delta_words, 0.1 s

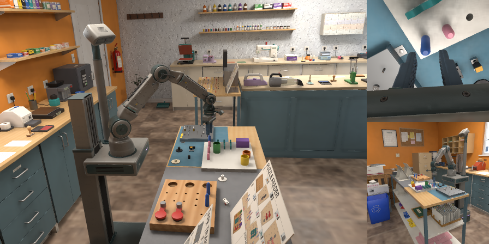R 138 707 1753, -1 100 -1, -49 -1 -87, 31. Base. Camera 814, -1 34 94, 100 4 0

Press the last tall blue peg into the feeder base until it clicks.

R right 1 down 3 away 3 tipaway 0 B500500500
